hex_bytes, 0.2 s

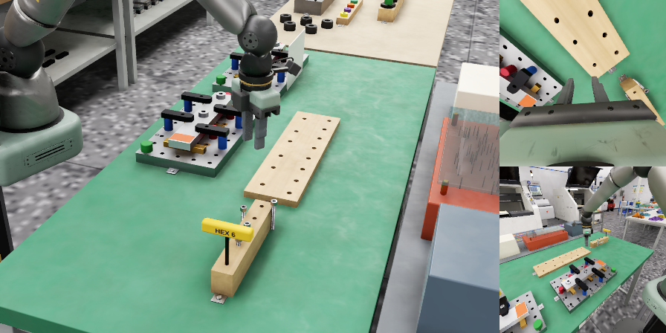R 25 616 1187, 0 100 0, 56 1 -83, 34. Base. Camera 1547, 1 50 87, 100 -3 0

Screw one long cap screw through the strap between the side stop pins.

713A5F7E07FA81558AB12800800800
